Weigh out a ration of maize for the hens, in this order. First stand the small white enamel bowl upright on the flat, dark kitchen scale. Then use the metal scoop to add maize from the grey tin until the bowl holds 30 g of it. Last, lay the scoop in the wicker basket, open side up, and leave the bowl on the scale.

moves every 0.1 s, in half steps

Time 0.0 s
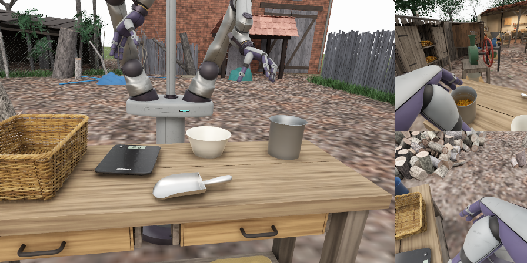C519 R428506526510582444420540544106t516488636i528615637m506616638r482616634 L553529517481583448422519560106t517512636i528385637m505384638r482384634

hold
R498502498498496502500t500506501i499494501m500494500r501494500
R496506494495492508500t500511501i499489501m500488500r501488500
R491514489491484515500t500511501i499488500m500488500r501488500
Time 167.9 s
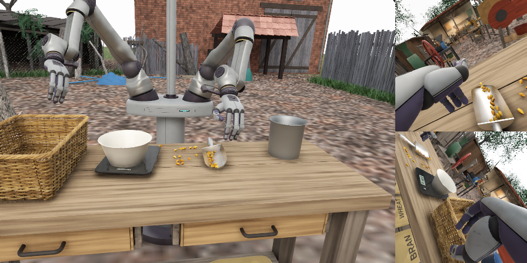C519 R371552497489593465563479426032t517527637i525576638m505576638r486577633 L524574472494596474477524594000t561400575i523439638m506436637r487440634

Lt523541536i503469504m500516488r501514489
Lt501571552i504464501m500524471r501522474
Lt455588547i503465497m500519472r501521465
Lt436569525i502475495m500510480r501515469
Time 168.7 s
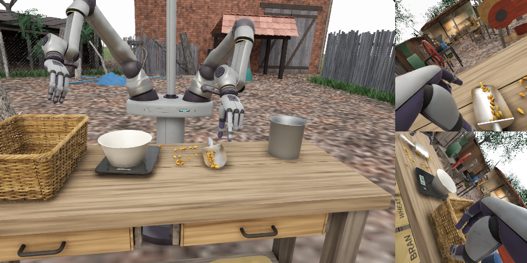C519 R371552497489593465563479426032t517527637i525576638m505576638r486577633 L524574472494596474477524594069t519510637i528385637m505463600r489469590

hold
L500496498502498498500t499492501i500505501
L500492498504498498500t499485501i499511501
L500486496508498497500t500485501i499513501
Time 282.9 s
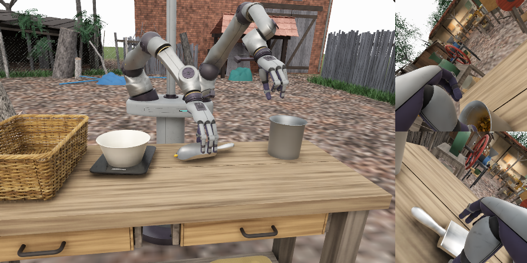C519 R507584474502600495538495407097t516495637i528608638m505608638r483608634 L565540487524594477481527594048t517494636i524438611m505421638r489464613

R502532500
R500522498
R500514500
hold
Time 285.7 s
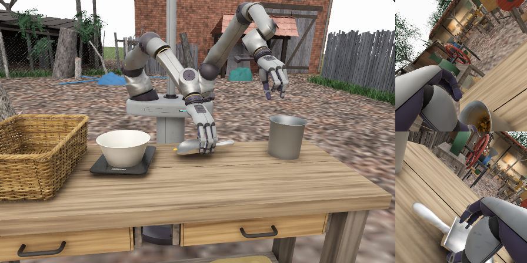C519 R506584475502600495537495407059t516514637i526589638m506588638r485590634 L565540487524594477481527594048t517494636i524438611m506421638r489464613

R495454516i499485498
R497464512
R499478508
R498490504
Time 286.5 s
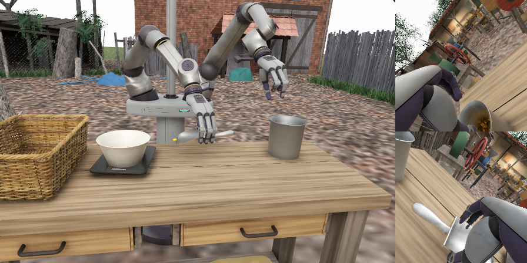C519 R506577477502600496537495407059t516513637i526589638m505588638r485590634 L565540487524594477481527594048t517494636i524438611m506421638r489464613

hold
hold
hold
hold
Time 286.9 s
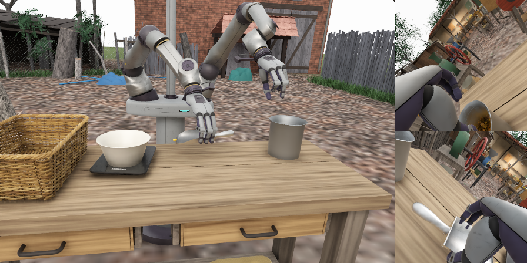C519 R506577477502600496537495407059t516513637i526589638m506588638r485590634 L565540487524594477481527594048t517494636i524438611m506421638r489464613

hold
hold
hold
hold
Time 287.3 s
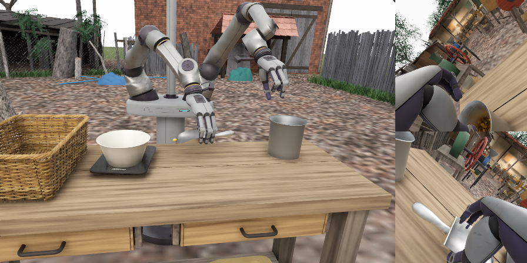C519 R506577477502600496538495407059t516513637i526589638m505588638r485590634 L565540487524594477481527594048t517494636i524438611m506421638r489464613

hold
hold
hold
hold
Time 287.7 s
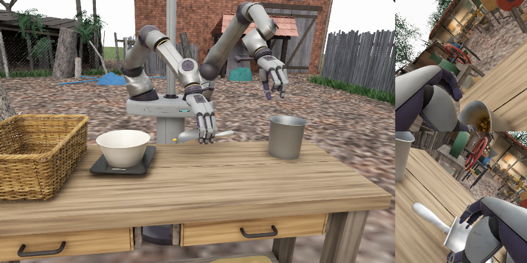C519 R506577477502600496538495407059t516513637i526589638m505588638r485590634 L565540487524594477481527594048t517494636i524438611m506421638r489464613

hold
hold
hold
hold
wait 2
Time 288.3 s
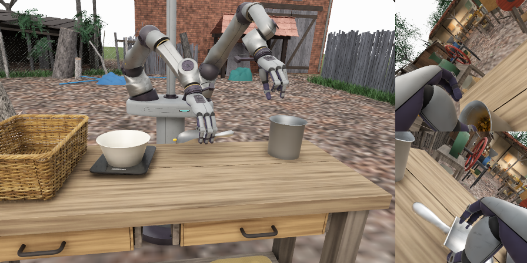C519 R506577477502600496538495407059t516513637i526589638m506588638r485590634 L565540487524594477481527594048t517494636i524438611m506421638r489464613

hold
hold
hold
hold
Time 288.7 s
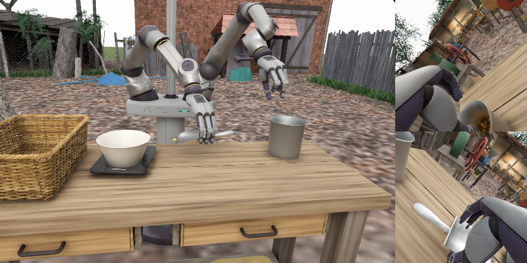C519 R506577477502600496538495407059t516513637i526589638m505588638r485590634 L565540487524594477481527594048t517494636i524438611m505421638r489464613

hold
hold
hold
hold
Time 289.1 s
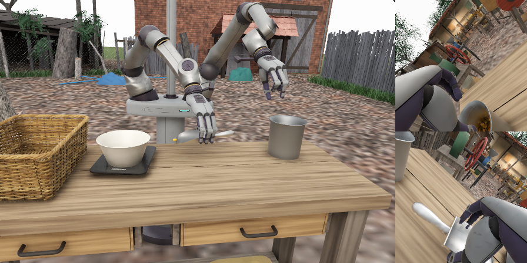C519 R506577477502600496538495407059t516513637i526589638m505588638r485590634 L565540487524594477481527594048t517494636i524438611m506421638r489464613

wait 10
Rt500522497i499486499
hold
hold
hold
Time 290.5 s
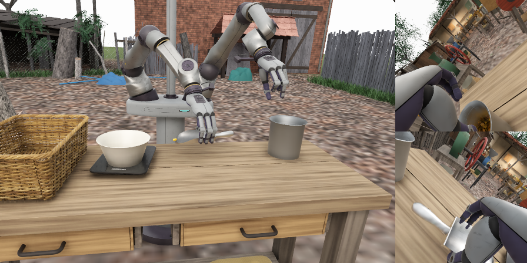C519 R506577477502600496538495407059t516514637i526589638m505588638r485590634 L565540487524594477481527594048t517494636i524438611m506421638r489464613

hold
hold
hold
hold
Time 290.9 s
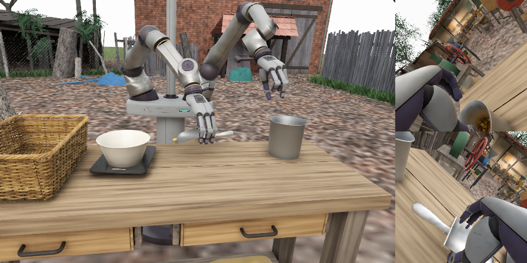C519 R506577477502600496538495407059t516514637i526589638m505588638r485590634 L565540487524594477481527594048t517494636i524438611m506421638r489464613

hold
hold
hold
hold
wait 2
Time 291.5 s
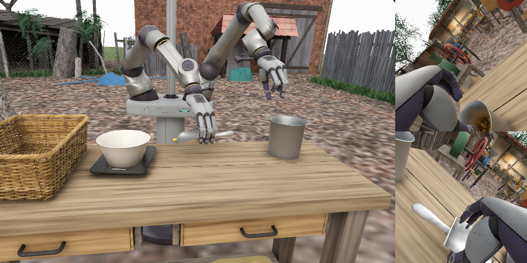C519 R506577477502600496538495407059t516514637i526589638m505588638r485590634 L565540487524594477481527594048t517494636i524438611m506421638r489464613

hold
hold
hold
hold
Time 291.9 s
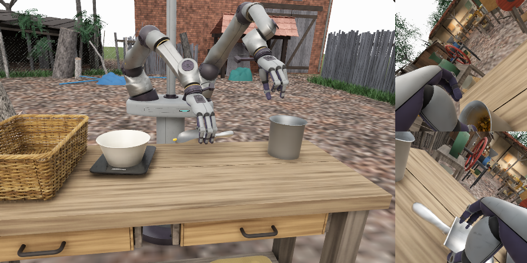C519 R506577477502600496538495407059t516514637i526589638m505588638r485590634 L565540487524594477481527594048t517494636i524438611m506421638r489464613

hold
hold
hold
hold
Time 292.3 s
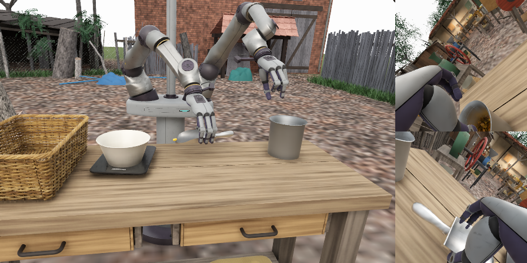C519 R506577477502600496538495407059t516514637i526589638m505588638r485590634 L565540487524594477481527594048t517494636i524438611m506421638r489464613

hold
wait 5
R490488497500502500500
R476472496498506500500
R457454491498512500500
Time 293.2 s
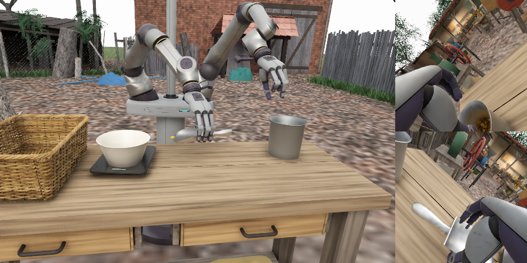C519 R504575477502600496536495407059t516514637i526589638m506588638r485590634 L565540487524594477481527594048t517494636i524438611m506421638r489464613

R439436489498518498500
R419424488500524498500
R403420487500528498500
R391424488498532498500
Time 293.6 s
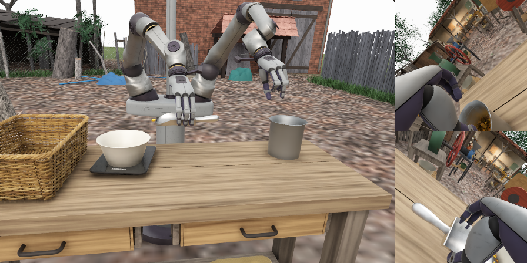C519 R487558474503600494519493402059t516514637i526589638m505588638r485590634 L565540487524594477481527594048t517494636i524438611m505421638r489464613

R387430489498534498500
R385442487498534498500
R380450483498536498500
R378460477498538498500
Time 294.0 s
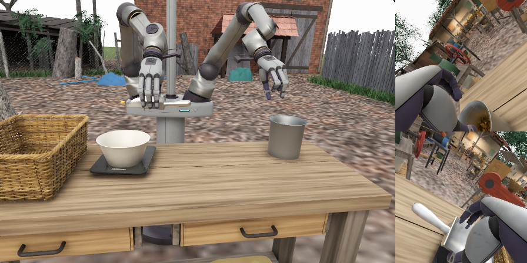C519 R461545470503600491493491401059t516514637i526589638m505588638r485590634 L565540487524594477481527594048t517494636i524438611m506421638r489464613

R375468471496540496500
R377480465496540496500
R379486461496540498500
R374494455496540498500
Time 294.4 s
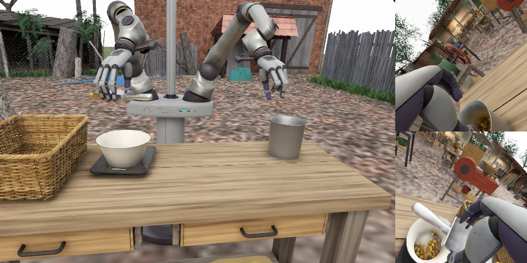C519 R433540463502599487462489408059t516514637i526589638m506588638r485590634 L565540487524594477481527594048t517494636i524438611m505421638r489464613

R380502455494538498500
R378510451494540498500
R382514449494538498500
R380522449496538498500
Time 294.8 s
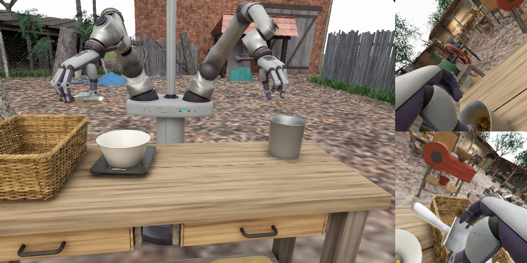C519 R407541452500599483437487423059t516514637i526589638m506588638r485590634 L565540487524594477481527594048t517494636i524438611m506421638r489464613

R382532455496536498500
R401548465496530498500
R420562474496524498500
R449578484498516500500
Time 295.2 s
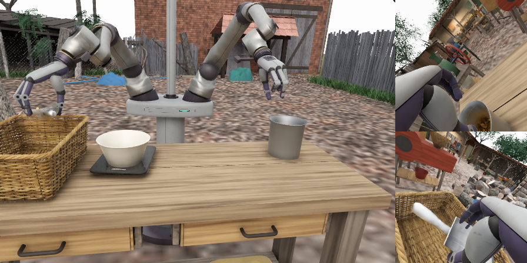C519 R385551444498598481421487440059t516514637i526589638m506588638r485590634 L565540487524594477481527594048t517494636i524438611m505421638r489464613

R471590490498510500500
R492592497
R498592500
R502578500
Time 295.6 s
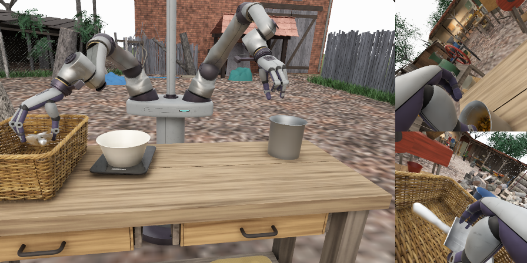C519 R381569443497598480418487444059t516514637i526589638m506588638r485590634 L565540487524594477481527594048t517494636i524438611m506421638r489464613

R500564500
R502548500
R500532502t502522497i500486498r500496499
R500518500
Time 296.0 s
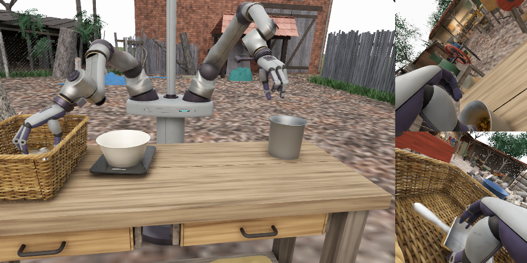C519 R381583443497598480418486444059t516514637i526589638m506588638r485590634 L565540487524594477481527594048t517494636i524438611m505421638r489464613

R500508500
R502504500
hold
hold
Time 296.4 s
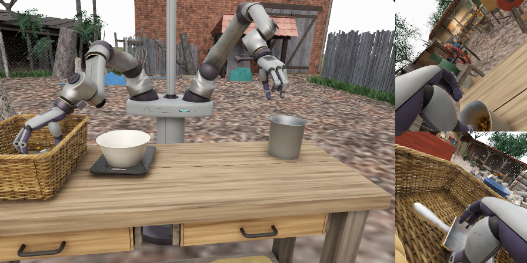C519 R381584443497598480418486444059t516514637i526589638m506588638r485590633 L565540487524594477481527594048t517494636i524438611m506421638r489464613

hold
hold
hold
hold
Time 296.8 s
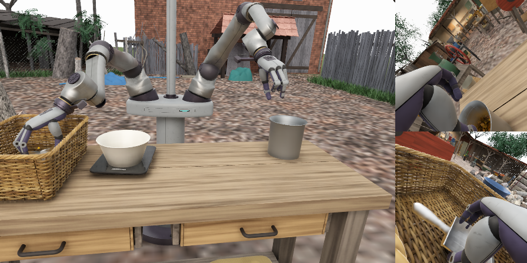C519 R381584443497598480418486444059t516514637i526589638m506588638r485590633 L565540487524594477481527594048t517494636i524438611m506421638r489464613

hold
hold
hold
hold
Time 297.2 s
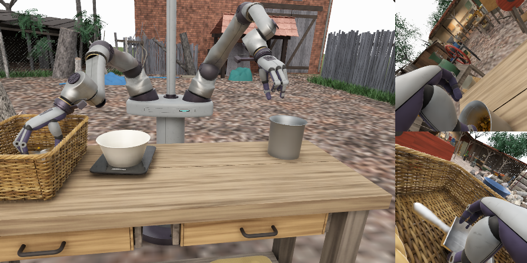C519 R381584443497598480418486444059t516514637i526589638m505588638r485590633 L565540487524594477481527594048t517494636i524438611m506421638r489464613

hold
hold
hold
hold
